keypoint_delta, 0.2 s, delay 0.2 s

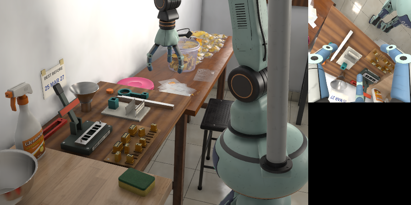R 50 541 1358, 0 100 1, -21 1 -98, 114, tips 0 -67 147, 55 32 147, -55 32 147. Base. Camera 764, 0 46 89, 100 0 0

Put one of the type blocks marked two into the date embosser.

R477550437502501468501499529t500511500i484491500m516491500 B500500500
